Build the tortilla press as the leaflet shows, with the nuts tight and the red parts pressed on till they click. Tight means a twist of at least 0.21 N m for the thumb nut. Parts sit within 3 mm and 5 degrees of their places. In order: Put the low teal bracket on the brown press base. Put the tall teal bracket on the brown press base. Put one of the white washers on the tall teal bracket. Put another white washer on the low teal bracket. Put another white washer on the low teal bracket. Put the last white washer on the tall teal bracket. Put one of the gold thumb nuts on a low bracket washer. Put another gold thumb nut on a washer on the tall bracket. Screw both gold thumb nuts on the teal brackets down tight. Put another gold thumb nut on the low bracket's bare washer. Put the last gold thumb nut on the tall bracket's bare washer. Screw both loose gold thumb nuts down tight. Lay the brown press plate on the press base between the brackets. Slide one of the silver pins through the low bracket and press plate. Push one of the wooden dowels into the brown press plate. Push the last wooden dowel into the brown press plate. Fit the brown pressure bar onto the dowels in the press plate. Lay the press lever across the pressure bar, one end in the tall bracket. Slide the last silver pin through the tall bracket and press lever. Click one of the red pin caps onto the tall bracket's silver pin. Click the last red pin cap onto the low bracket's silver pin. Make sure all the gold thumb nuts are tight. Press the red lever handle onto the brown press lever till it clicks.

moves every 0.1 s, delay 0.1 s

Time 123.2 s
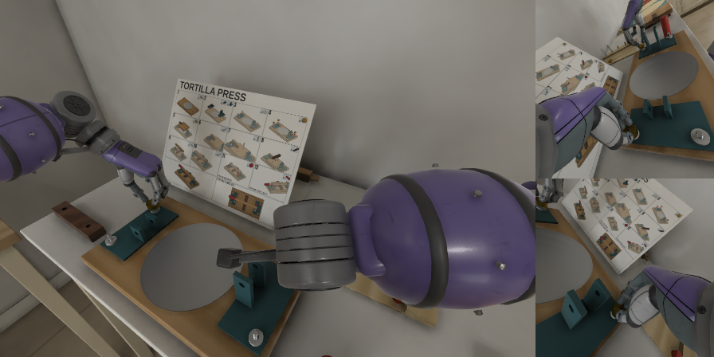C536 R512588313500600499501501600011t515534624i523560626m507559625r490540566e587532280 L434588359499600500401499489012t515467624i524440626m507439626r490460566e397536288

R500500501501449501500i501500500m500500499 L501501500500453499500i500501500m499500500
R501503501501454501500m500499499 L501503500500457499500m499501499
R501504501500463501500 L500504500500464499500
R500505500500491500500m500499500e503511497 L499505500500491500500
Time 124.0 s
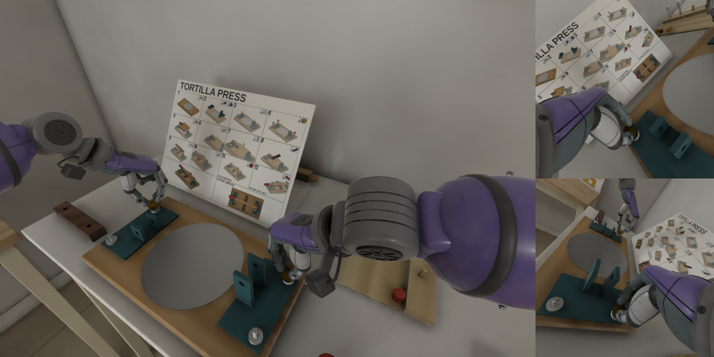C536 R511589314499600501444499583010t515534624i524558625m507560625r490540566e598539272 L434589359500600501422501438011t515466624i524442625m506440625r490460566e388534278

R501506500498557499500i500502501m499500501e457511526 L498506500499553501500
R501502500499554499500e456505525 L499502500499551501500i500498501
R501499500500517499500i500503501e486494509 L499500500499516501500i500498501
R501498500500470499500 L500497500499472501500
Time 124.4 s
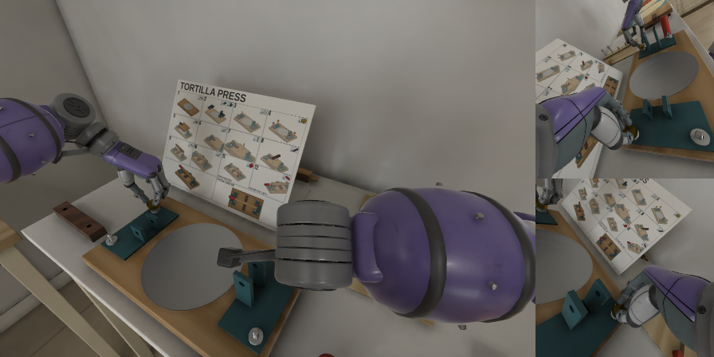C536 R512589314500600500522500598010t515534624i523559625m506559625r490540566e583542281 L434589359500600500401500510011t515467624i523441625m506440625r490460566e401536292

R501497499500448500500e542485477 L500497498500450500500
R501498499500443500500i501500500 L500498499501446499500
R501500500500447500500i500499500m501500500 L500501500500451499500i500501500
R500502501500454501500e517481488 L501503500500457499500
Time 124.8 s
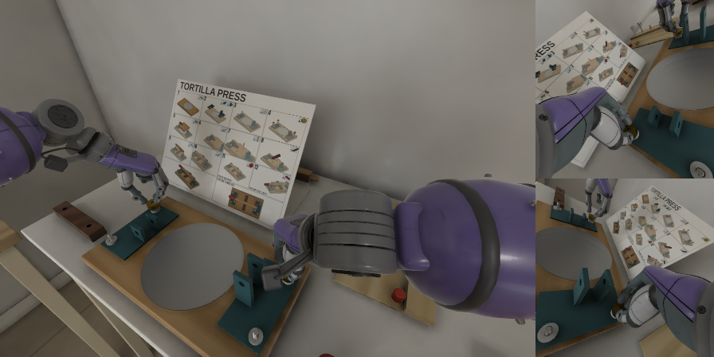C536 R512588313501600499459501591011t515534624i524561626m506560626r490540566e596538274 L433588359499600500413499451012t515467624i524439626m506440625r490460566e390534280

R501504502500463501500e509470495 L501504500500465499500
R501506501500494501500e501496499 L500505500500494499500
R500508500500525500500e498520501 L498508501500523500500
R501509500499541500500 L498509501499538501500
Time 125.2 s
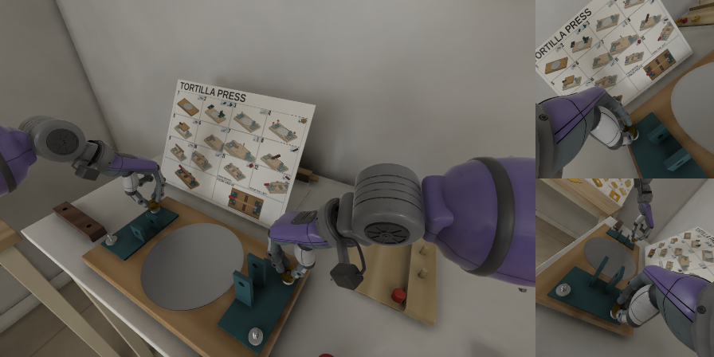C536 R512589314500600500424500565010t515534624i524559625m507559625r490540566e600532271 L434589359500600500440500420011t515467624i523441625m506440625r490460566e387532275

R501510500499549499500i500501500 L499509500499546501500
R501509500499553499500 L499509500499549501500i501498500
R501506500499558499500m499501500e457514526 L499506500499553501500e534506541
R501502500499553499500e456504525 L499502500499549501500i501497501
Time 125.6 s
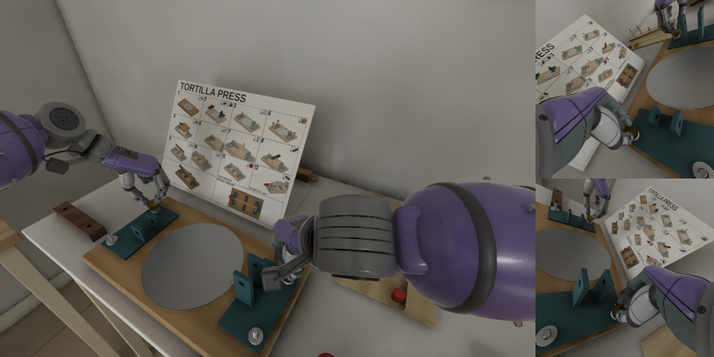C536 R512589314499600501480499598010t515534624i524559625m507559625r490540566e592539277 L434589360500600501404501471011t515467624i523442625m506440625r490460566e393536285

R501499500499511499500 L499499500499511500500
R501497499500467499500e528488486 L499497499499470500500
R501497498500447500500i501502501 L500497498500450501500
R500498499500444500500m501500500e538489475 L501498499500446500500
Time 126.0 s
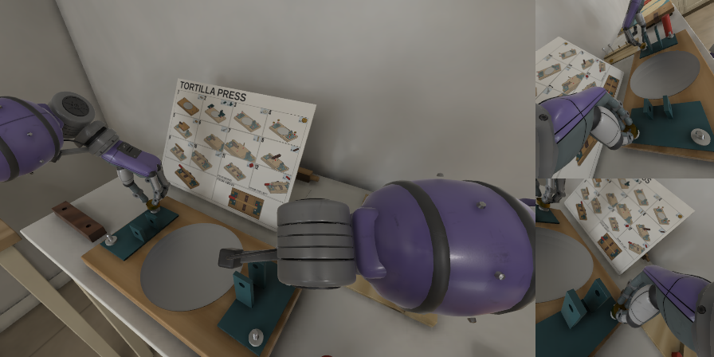C536 R512588313500600499499501600011t515534624i523559625m506560625r490540566e588537279 L434588359499600500401499488012t515467624i524439625m506440625r490460566e397535288

R500500501500448501500i501500500 L501501500500451499500i500501500
R500502502500453501500i500499499e517488487 L500503500500456499500
R501504501500464501500e508485494 L500504500500467499500
R501505501501497501500i499500500 L500505500500497499500
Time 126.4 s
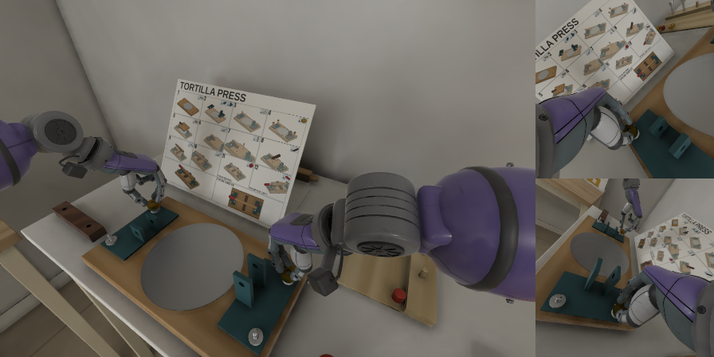C536 R512589313501600499429501570011t515534624i524560625m507559625r490540566e599533272 L434589359499600499434499425012t515467624i524439626m506440625r490460566e387532275

R500507500500527500500i499499500m500501501 L499507500500525500500i499501500
R500508500500543500500 L499508500499540500500
R500508501500549500500t500499500m500502502 L499508500499546500500m501498501
R501507501499554500500e467514523 L499507500499550500500i500501499e526507534
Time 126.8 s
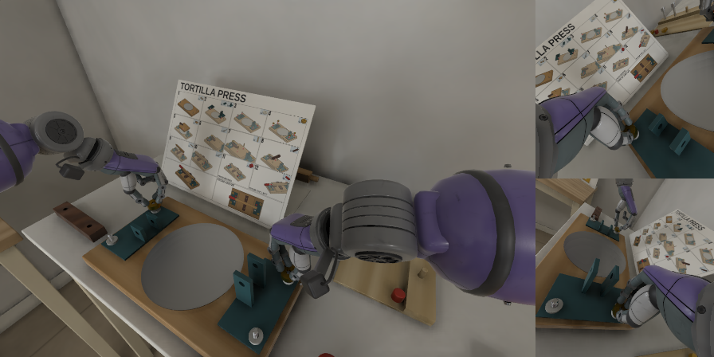C536 R512589314500600501447499585010t515534624i524560625m506558624r490540566e598534273 L434589359500600501419500441011t515466624i524440626m506442624r490460566e389534279

R501504501499558500500e455510527 L499504500499554501500m501497502
R501500500500549499500t500500501m500504503 L500501500499546501500
R501498500500507499500i500500501 L500498499499506500500
R501497500500464500500 L500496499500466500500
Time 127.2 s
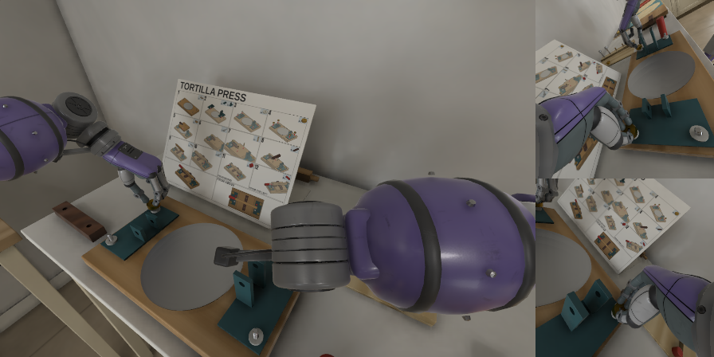C536 R512589314500600500521500598011t515533624i524560625m506558625r490540566e582537282 L434589359500600500400500509011t515466624i524439625m507442624r490460566e402535293

R501497499500446500500m500505502 L500496498500449500500m500496502
R500498500500443501500i500500499 L500499499500447499500i500501500m499499500
R500501501500449501500t500500499m500500499 L500502500500453499500i500500501m499501499
R500503501501454501500m500498499e516485488 L501504500500457499500
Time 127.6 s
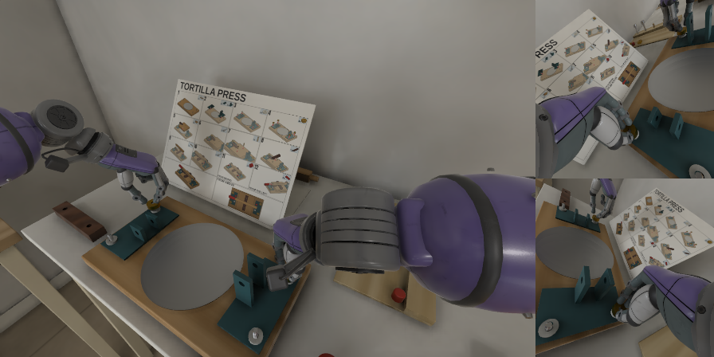C536 R512588313501600499456502590012t515534625i524560626m506562627r490540566e596535274 L433588359499600500414499449012t515466624i524441625m507438626r490460566e390534280

R500504500501468501500e506476496 L501504500500470499500
R501505501500499501500m500499500e500488500 L500505500500498500500m500501500
R500507500499527500500e496504504 L498507501500524500500i500498500
R500509500500539500500i500500501e489513509 L498509501499537500500i500497500
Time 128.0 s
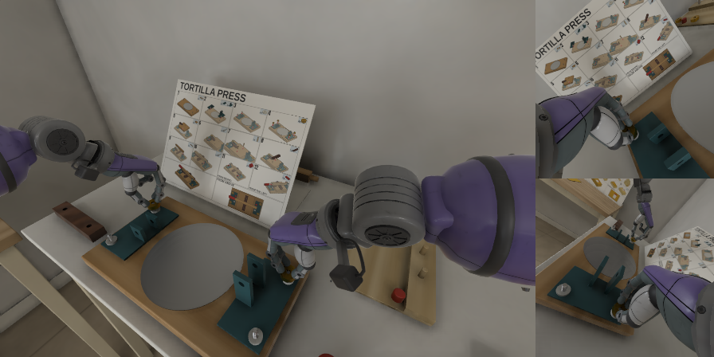C536 R512589314500600500425500566011t515534624i524559625m506559625r490540566e600529272 L434589359500600500439500421011t515466624i523442625m506440625r490460566e387532275

R501509500500547499500e479516516 L499509500499544501500
R501508500499554499500m501501501e468516523 L499508499499550501500i501497501e525506534
R501505500499558500500i500502501e457515526 L499505500498554501500e535506541
R501502500499552500500m501502501e458512523 L500502500498549501500e538504539
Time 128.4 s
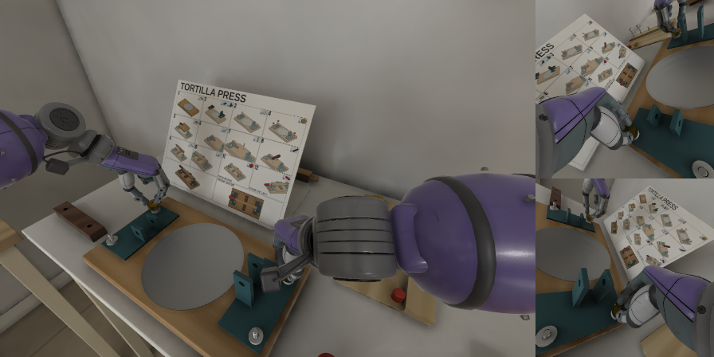C536 R512589314499600501481499598010t515534624i524558625m506559625r490540566e591533278 L434589360500600501404501471011t515467624i523441624m506441625r490460566e393535285

R501499500499511499500i500503501 L501499499499511500500
R501497500500467499500m500502501 L500497499499469500500i501497502m501499501
R501497499500447500500e541489475 L499497498500449500500
R500498499500444500500m499500500 L501498499500448500500
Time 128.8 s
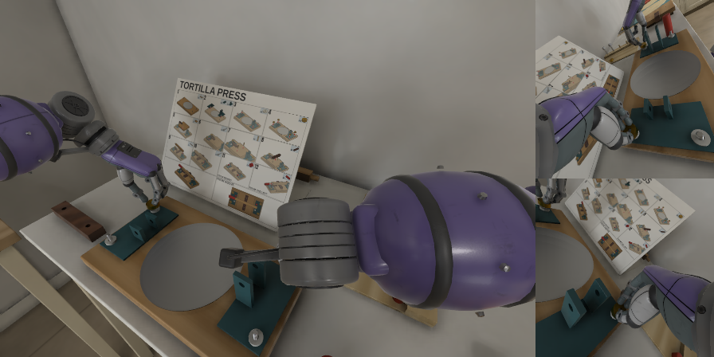C536 R512588313500600499498501600011t515534624i523560626m507560626r490540566e588534279 L434588359499600500401499487012t515467624i524439626m506440625r490460566e397534288

R500501501501449501500i500499500e525482481 L501501500500453499500i500502499
R500503501501455501500e511467490 L501503500501458499500i499502499m499500500
R500503500500464501500e498460498 L500503500501466499500
R500505500500489501500e494470501 L499504500500489499500
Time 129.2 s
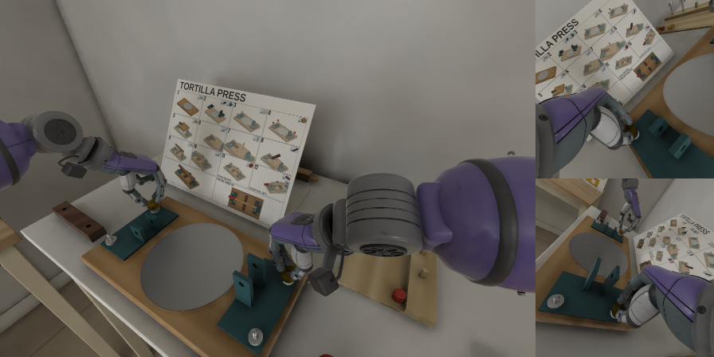C536 R512589314501600500425500566011t515534624i523560626m506560626r490540566e598519272 L434589359499600500438500421012t515466624i524440626m506440626r490460566e386532274

R500506500500516500500 L499506500499514500500
R500508499499529499500i500501500 L499508500499527500500
R501509500499535499500 L499508500499533500500e510502516
R501509500499544499500 L499508500499541501500i500501499
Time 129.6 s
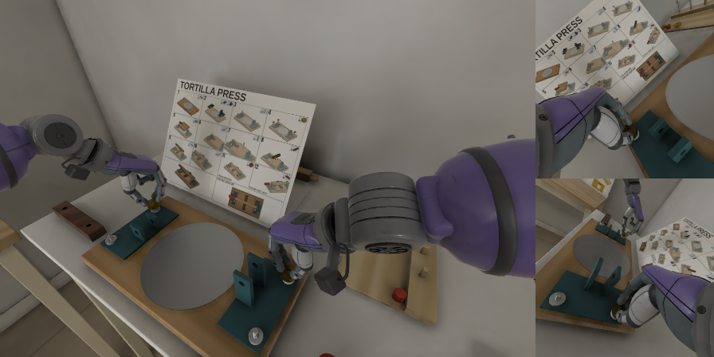C536 R512588314499600500441499581010t515534624i523558625m506560625r490540566e595519275 L434589359500600501424501435011t515467624i523439626m506442624r490460566e389532278

R501509500499552499500m501500500e471516522 L499508500498549501500m501498501
R501507500499557500500i501502500e458513526 L499506499498553501500m501497502
R501504499500556499500e454511525 L500503499499552500500t500500501i501502500
R500503498500536499500i500503501m500501501 L500503499499535500500m501496502
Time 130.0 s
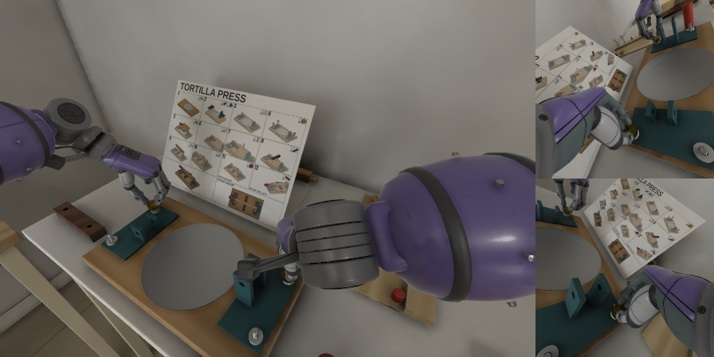C536 R512589314499600500503500600010t515534624i524558624m507559624r490540566e585523281 L434589359500600501400500491011t515466624i523439625m506442624r490460566e397535289

R500503499500513499500 L500503499
Li500502500m500495502
Ri500503501 L500503499499501500500t501500500m500495503
Ri500503501m500502501
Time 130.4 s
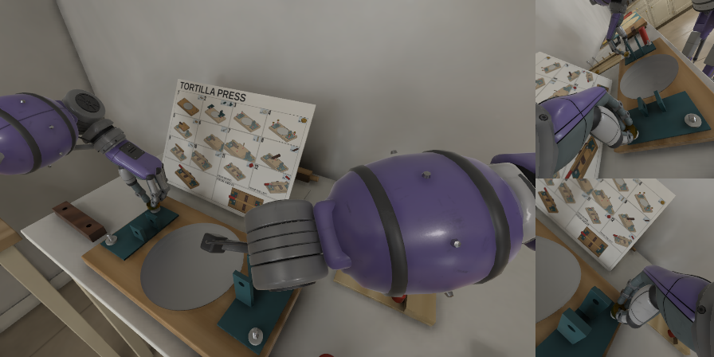C536 R512589314500600501534499594010t515534624i524559625m507559625r490540566e577525285 L434589359500600501402500520010t514466625i524441625m507442624r490460566e405535296

R500503500499496500500 L500503499499497500500
R500500500499476500500i500503502 L500500500499477500500i499501500m500495503
R500497500499454500500e539491480 L500497500499457500500i499500500m500494503
R499497500500444501500 L500497500500447500500
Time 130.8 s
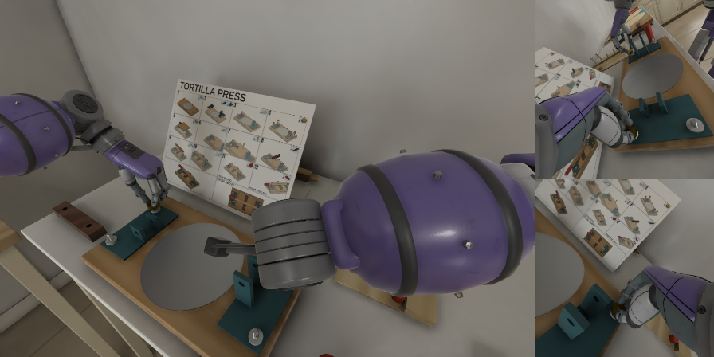C536 R512589314500600499519500598011t515534624i523560625m506560625r490540566e581524283 L434589359499600500400499507010t515466625i524441626m506441625r490460566e401535293

R499498500500443501500i501501500m500499500e536490475 L500499500500447499500
R500501500500452501500i500498499 L500501500501455499500i500499500m500501499
R500502501501459501500e513484488 L500502500501462499500m500503499
R500503501500463501500 L501504500500466499500m500504498
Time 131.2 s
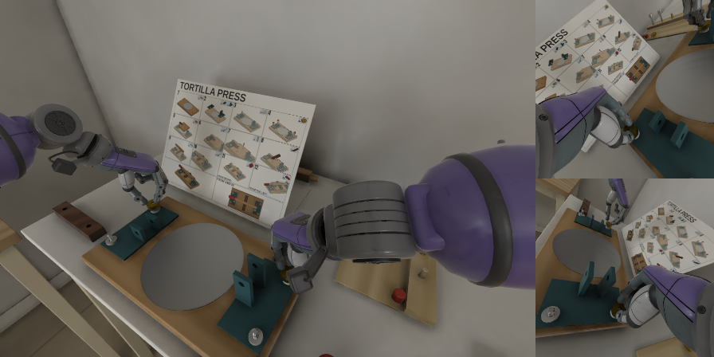C536 R512588313501600499444501583012t515534624i524561626m507560626r490540566e596519274 L433588359499600500422499437013t515466625i523441625m506436627r490460566e388532278

R499503501500481501500m500501500e502498498 L500505500500482499500
R499505500500509501500i500498499e505524500 L499506500500509500500
R499507499500529500500m500503501e504541502 L498508499499527500500m500502499e506501510
R500508500500538499500e495539506 L499509499498535500500e510502518
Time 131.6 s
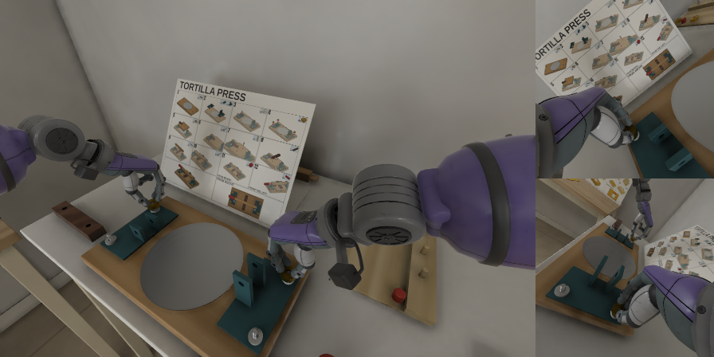C536 R512589314500600500426500567010t515534624i523560625m506558624r490540566e597519273 L434588359500600501437501422011t515466625i523440625m506440625r490460566e387532275

R500508500500546500500m500503502e482528514 L499509499499543501500i501500500m500501500e517506526
R501507500499553500500e470518521 L499508499499549501500m500499500e524509532
R501504500499558500500t500500501m500504503e459514526 L498505500498554501500e536508541
R500501500500552500500i500500501e458511523 L499502500498549501500e538505540
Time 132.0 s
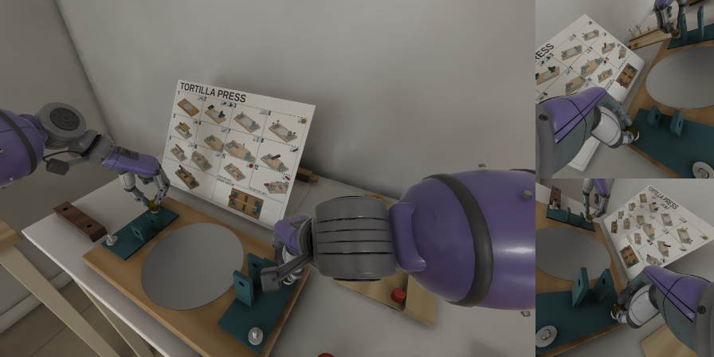C536 R512589314500600500481500598010t515534624i524559625m506558624r490540566e591530279 L434589359500600501404501471010t515466625i524441625m506441625r490460566e393534285

R500498500500511500500 L499499500499511500500
R500496499500468500500m500505502e527500485 L499497499500470500500
R501497499500448500500m500505503e541498475 L499497498500451501500i500499501
R501498500501446500500m500502501 L501498499500449500500
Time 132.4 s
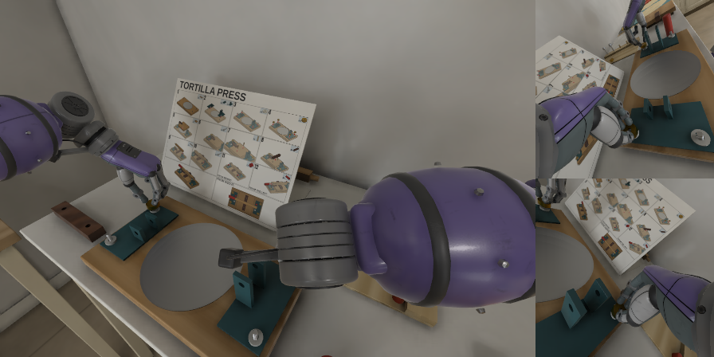C536 R512588313500600499498501600012t515534625i524560626m506561626r490540566e587532280 L433588359499600500401499487011t515466625i524440625m506440625r490460566e396534288

R501500501501449501500m500498499 L501501501500452499500i499500500
R500503501500454501500e518490486 L501503500500458499500
R500504501500462501500m500498499 L500503500501465499500
R500506500500491501500e502515497 L499505500501491499500
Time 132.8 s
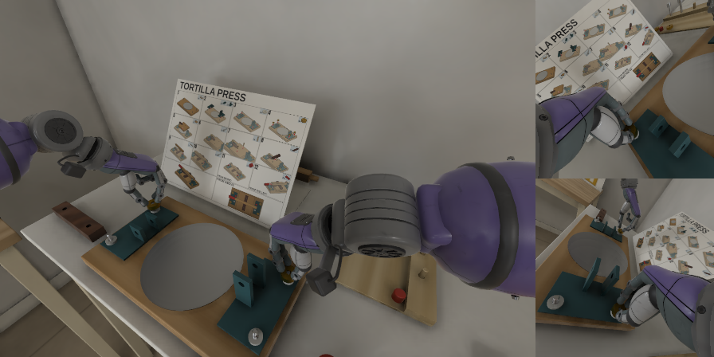C536 R512588314501600500430501572012t515534625i524559626m506561626r490540566e599529272 L434589359499600499433499426011t515466625i523440626m506440625r490460566e387532276

R500508499500523500500i500501500e498540499 L499507500500521500500
R500509499499541499500i500502500e490543504 L499509500499538501500i501499500
R501509500499549500500i501503500e479533511 L499509500498546501500
R501509500499554500500e469522519 L499508500498550501500
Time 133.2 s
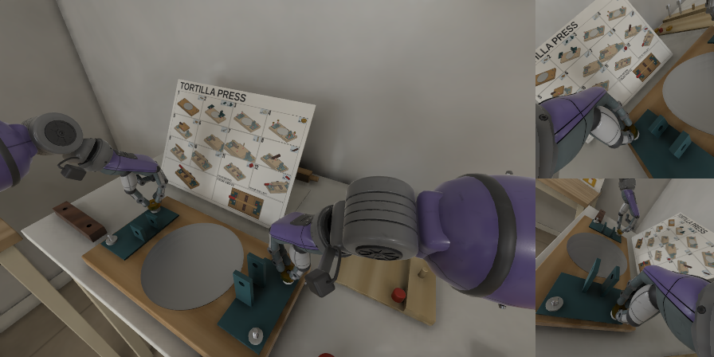C536 R511589314500600501444499583011t515534625i523558625m506561625r490540566e598539272 L434589359500600501422501438011t515466625i523441625m506440625r490460566e388532278

R501506500499557499500i501504501e458510526 L499505500499553500500m500500501
R500502499499555499500t500500499m500499501e455503526 L499502499499551500500
R500499500500515500500e487493508 L500499499499514500500i501498502
R500497499500471500500i501504502 L500497499499473501500
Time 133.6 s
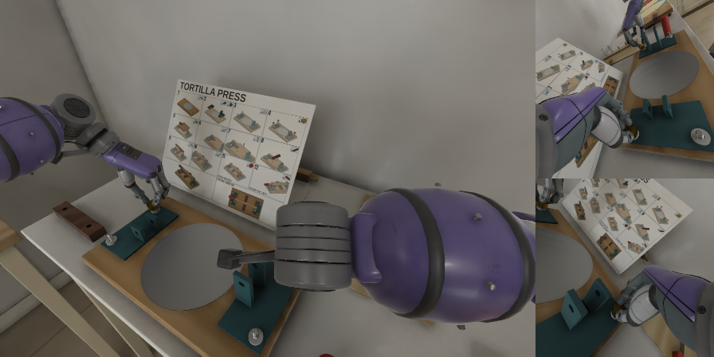C536 R512589314500600500519500598011t515534625i524559624m506560625r490540566e583543281 L434589359500600501400500507011t515466625i524441625m506440625r490460566e401535293

R501496498500449500500i500499500m501501501 L500496498500452501500
R501497499500445500500e540488475 L501498499500448500500i500499500
R501500501500450501500m500501500 L501501501500453499500i499501499
R500502502500453501500 L500503501501456499500
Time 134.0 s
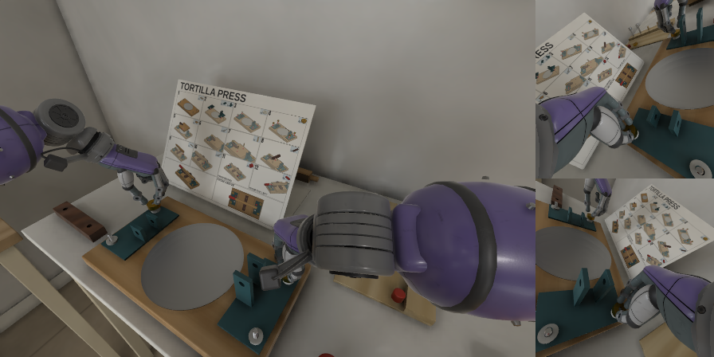C536 R512588313501600499461501592011t515534624i524561626m507559626r490540566e595538275 L434588359498600499412498453011t515466625i525439626m506440626r490460566e391533281

R500503501500460501500e510489493 L500504500501463499500
R500505500500490501500e503502497 L500505499500490499500
R500507500500523500500i499499500e497515501 L499507500499521500500
R500508500500540500500 L499509500499538500500e511503518
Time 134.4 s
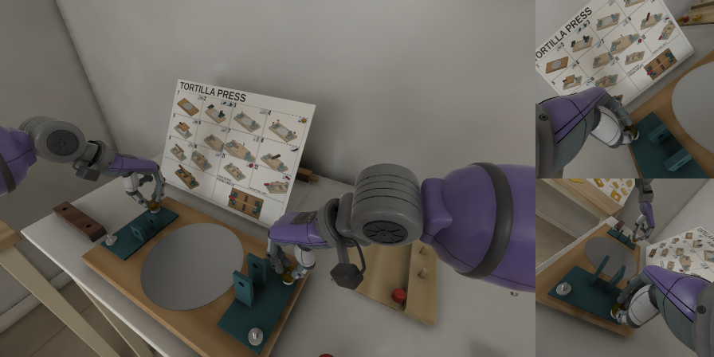C536 R512589314500600500423500564011t515534624i524560625m506559624r490540566e600536271 L434589359500600501441500419011t515466625i523441625m506440625r490460566e386532274

R500508500500548500500m500502502 L499509499499545500500e517504526
R501507500499554500500 L499508499499550501500m500499500e524506533
R501505500499558500500t500500501m501503502 L499506500499554501500i501499501e534508541
R501501500499555499500e454511525 L499502500499551501500i501498501e539506541
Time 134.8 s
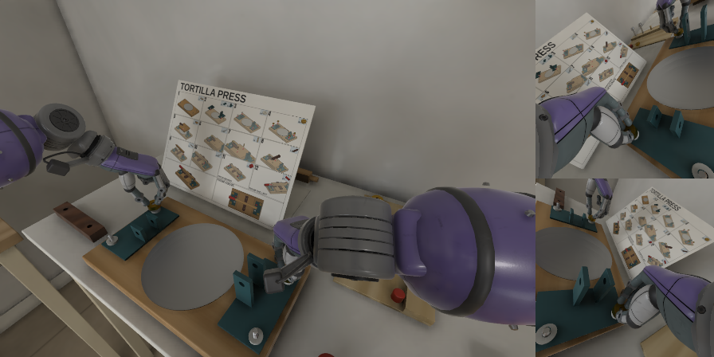C536 R512590314499600500479500598011t515533624i524560625m506558624r490540566e592541276 L434589359500600501405501469010t515466625i523441625m506441625r490460566e393533284

R500498500500515499500m501504503e487497508 L500499500499514500500
R500497500500470500500 L500497499499472501500
R501496499500449500500e542487477 L500497498499452501500
R501498499500445500500e540488475 L501498499500448499500
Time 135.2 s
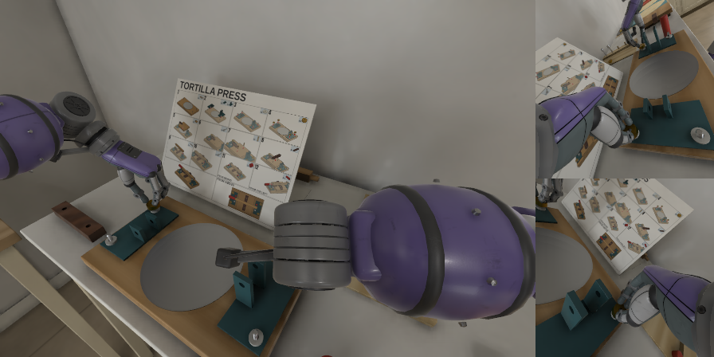C536 R512589314500600499501501600011t515533625i523560625m507560626r490540566e587541279 L434589359499600500401499490011t515466625i524440626m506440625r490460566e397533288

R500500501500450501500m499500500 L500501500501453499500i500501500
R500502501500454501500m499498499e519490486 L500503500500457499500
R500504500500461501500e511484493 L501503500500464499500
R501505501500490501500m500500499 L500505500500491499500
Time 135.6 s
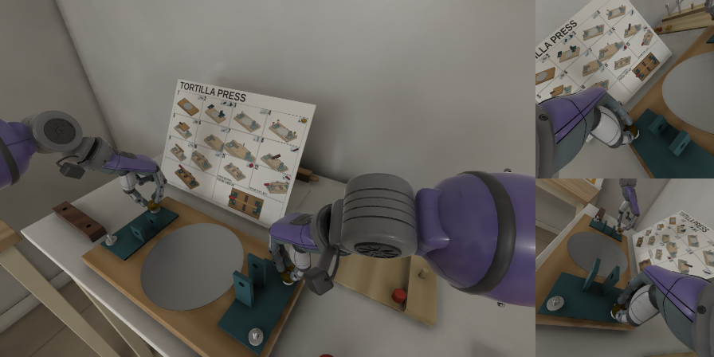C536 R512589314501600500426501567011t515533625i523560625m506559626r490540566e600534271 L434589359500600499437499422011t515466625i524441626m506440625r490460566e387531274

R500508501500523500500i501500500 L499507501500521500500
R500509500500540500500 L499509501499537501500i500498500
R501509500500548500500 L499509500499545501500
R502508501499554499500t500500499i500503501e469516521 L499508499499550500500i500497500e524506533
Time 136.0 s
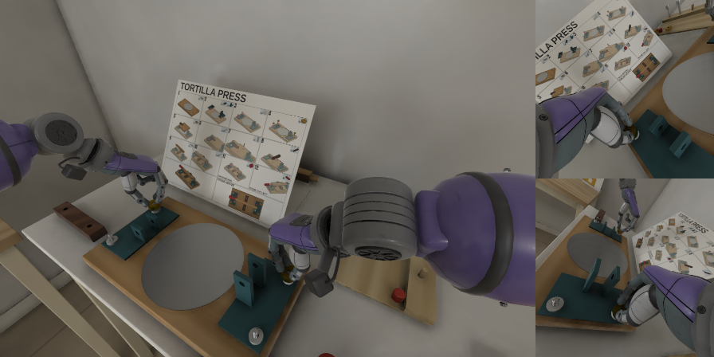C536 R511589314499600501451499587010t515534625i524558625m506560625r490540566e596538274 L434589360500600501417500444010t515466625i524442625m506440625r490460566e390533281

R501506501499558499500i500503501e458514526 L499505500499554500500
R501502500499554499500m500500501e455507525 L500502500499550501500i500497501
R501499499500517499500i500504501 L501499499499515501500m500500501
R501497500500470499500i500503501m501501501e525488488 L500496499499472500500
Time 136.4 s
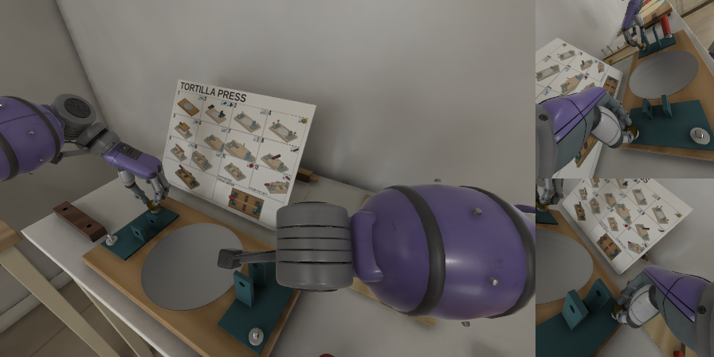C536 R512589314499600500520501598011t515534624i524559625m506560625r490540566e583540282 L434589359500600501400500507011t515466625i523441625m506440625r490460566e401534293

R501497499500449500500 L500496499500452500500
R501498499500445500500e538488475 L500497499500449500500i501500500
R500500501501450501500i500499500 L501501500500453500500i500501500
R500502501501457501500m499499500e517476488 L501503501501459499500i500501500
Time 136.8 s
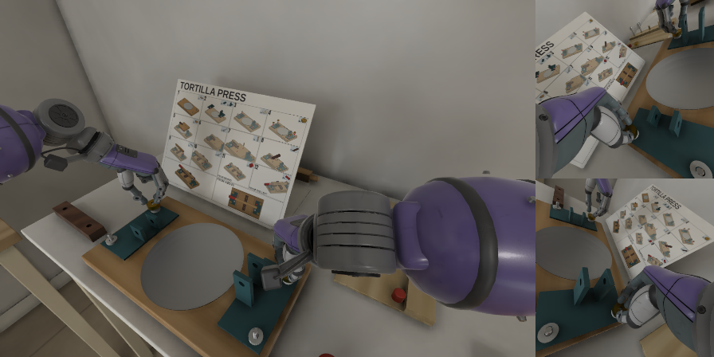C536 R512589313501600499460502592013t515533624i524561626m507560626r490540566e595536275 L433588359499600499412498452012t515466625i523439625m506440626r490460566e390532281

R501504500500461500500e506467496 L500504500501463499500i500501500
R501504501500485500500 L499504500500486499500
R500506501500518501500i500499500m500502501 L499507500499517500500
R500508500499538500500 L499509500499535500500
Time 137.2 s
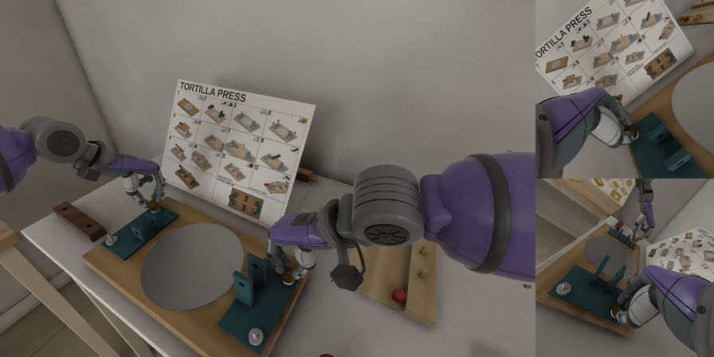C536 R512589314501600500422500562011t515534624i524560626m506558625r490540566e599527272 L434589359500600500442500418011t515466625i524440625m506440625r490460566e387531275

R500508500499548500500 L499509500499545500500m500499500
R500508500500553500500m501503502 L499508500499549501500e523506532
R500506500500557500500m501504502 L499506500499554501500e532505539
R500502500499558500500e453512526 L499502500499555501500e540505543
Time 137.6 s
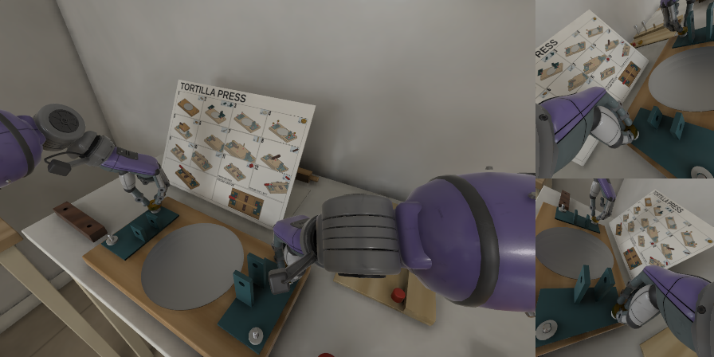C536 R512590314500600501475499597010t515533624i524559625m506558624r490540566e593532277 L434589360500600501406500466010t515466625i523441625m506441625r490460566e393533284

R500499500499525499500t500500501i500501500 L500499500499523500500
R500497500500478499500m500505503 L500497500499478500500
R501496499500451500500e540490477 L499496498500453501500
R501497499500445501500e540489474 L501497498500449500500
